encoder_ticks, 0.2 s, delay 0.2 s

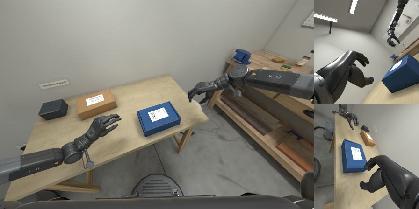R joints 108 57 -124 91 -33 46 107, 477 -228 1053, 4 17 -99, 23 96 17, 45, tips 14 17 124, 24 77 126, 6 77 125, -10 40 66, -22 39 60. L joints 35 76 -86 113 -124 -52 167, 372 204 1009, 70 -60 -39, -17 39 -91, 45, tips 15 -17 125, 24 -77 126, 6 -77 125, -10 -40 66, -21 -39 59. Torso joints 389. Base. Head -1 48. Camera 70 -1 1479, 67 -1 -74, -2 -100 0
3278,2695,640,3080,1677,2575,3264,45,14,17,124,24,77,126,6,77,125,-10,40,66,-22,39,60,2443,2915,1071,3332,635,1457,3951,45,15,-17,125,24,-77,126,6,-77,125,-10,-40,66,-21,-39,59,389,0,0,2048,2036,2594

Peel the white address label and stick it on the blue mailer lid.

done
